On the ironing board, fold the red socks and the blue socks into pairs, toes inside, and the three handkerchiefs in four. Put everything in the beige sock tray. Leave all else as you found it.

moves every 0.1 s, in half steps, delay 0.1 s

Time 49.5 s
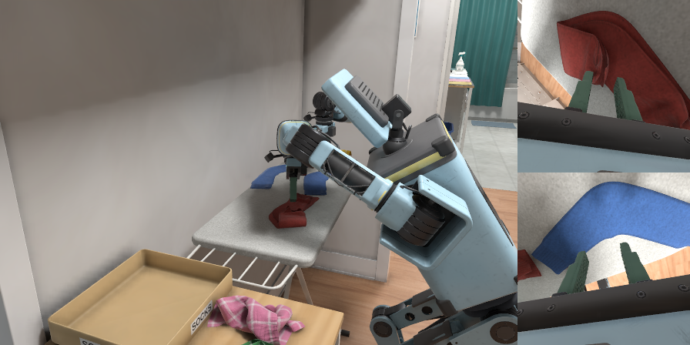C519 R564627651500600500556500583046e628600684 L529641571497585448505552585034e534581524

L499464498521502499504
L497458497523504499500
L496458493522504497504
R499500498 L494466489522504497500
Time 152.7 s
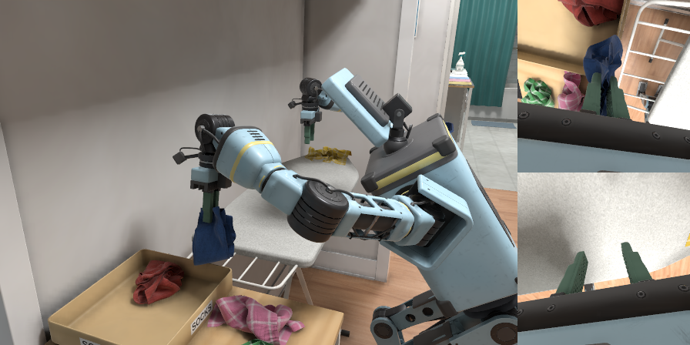C519 R551615662500600500539500592049e620592679 L471615477492598484543517589009e529590439

hold
L497500492
L493500485500500500500
L492500482500502500500
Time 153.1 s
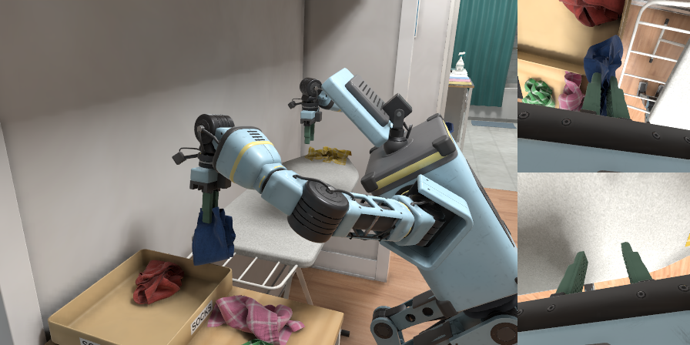C519 R551615662500600500539500592049e620592679 L470615476492598484543517589009e529591439

L492500482
L490500478498502501500
L490502476
L489502472498502501500
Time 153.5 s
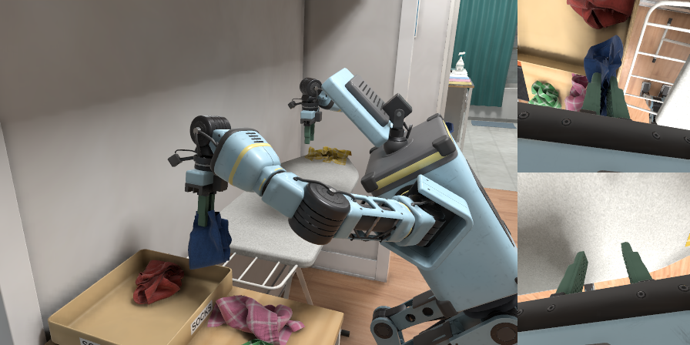C519 R551615662500600500539500592049e620592679 L468615472492598484545518588009e529591438

L488502470
L487502467499504503500
L486502465499504503500
L483504463498504501500
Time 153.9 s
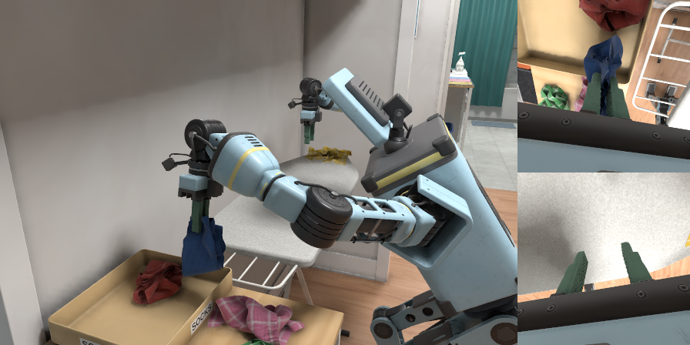C519 R551615662500600500539500592049e620592679 L466615465491598483547519586009e530592436

L483506463498504501500
L483508463498504501500
L483510461499504503500
L483520461499504503500e508504487
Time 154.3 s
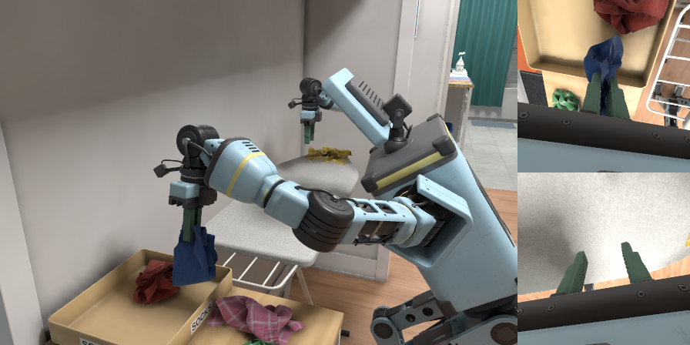C519 R551615662500600500539500592049e620592679 L462617456490598483550520584009e531593435

L484532459498504501500
L486544465500504500500
L490552476500504500500
L498550494
